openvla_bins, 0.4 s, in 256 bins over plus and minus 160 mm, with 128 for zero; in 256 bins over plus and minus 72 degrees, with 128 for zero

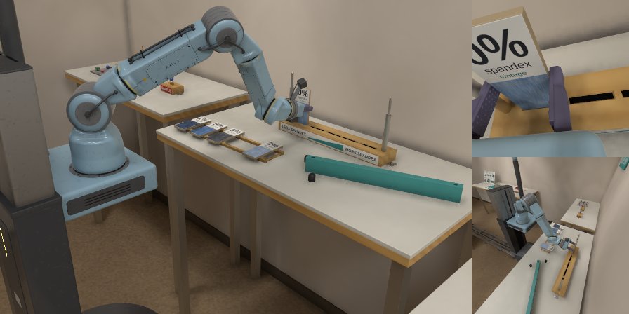R 245 -165 1612, 73 -9 68, 66 32 -68, 56. Base. Camera 616, 0 -91 -41

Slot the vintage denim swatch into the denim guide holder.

128 116 122 128 128 128 246 128 128 128
